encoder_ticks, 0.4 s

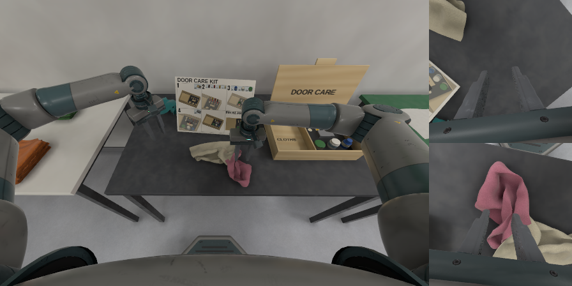R joints 74 34 -89 116 -104 89 -99, 502 -123 98, -4 0 -100, -3 100 0, 40. L joints 80 47 -84 107 -97 90 -70, 584 254 162, 0 0 -100, -77 64 0, 42. Torso joints 763. Base. Head 0 52. Camera 132 1 681, 61 0 -79, 0 -100 0
2888,2435,1036,3368,868,3061,916,40,2955,2582,1090,3268,940,3072,1252,42,763,0,0,2048,2048,2639

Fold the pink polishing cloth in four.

2886,2435,1052,3343,876,3065,1002,40,2952,2576,1090,3265,938,3072,1274,42,763,0,0,2048,2048,2639
